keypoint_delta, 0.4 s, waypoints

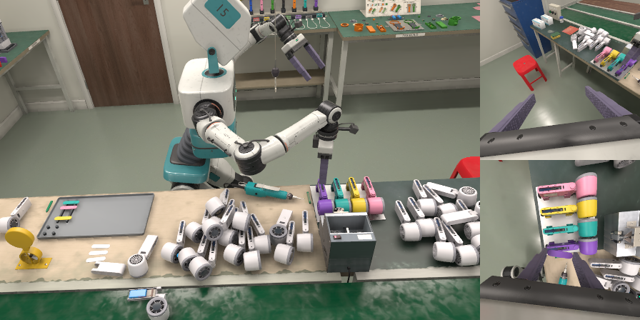R 247 887 1040, 0 100 0, -25 0 -97, 65. L 280 707 1514, 59 71 -40, -56 0 -83, 128. Base. Camera 1752, -4 61 79, 100 6 0

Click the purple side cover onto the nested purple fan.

R499502512480501498521501501 L500500500 B500500500
